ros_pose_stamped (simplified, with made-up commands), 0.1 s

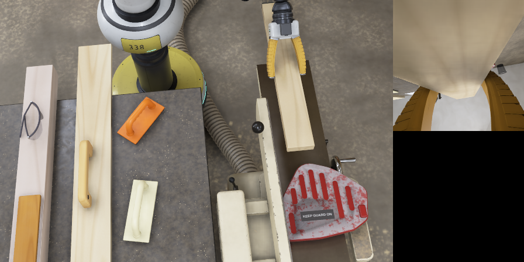R 467 482 981, 80 1 -60, -1 100 0, 76. Camera 1313 209 2349, -44 -2 -90, 7 100 -5
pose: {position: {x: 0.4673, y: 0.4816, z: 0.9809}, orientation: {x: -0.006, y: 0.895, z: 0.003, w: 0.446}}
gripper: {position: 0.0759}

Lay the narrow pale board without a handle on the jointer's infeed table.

pose: {position: {x: 0.4482, y: 0.4925, z: 0.9319}, orientation: {x: -0.006, y: 0.899, z: 0.003, w: 0.438}}
gripper: {position: 0.0659}
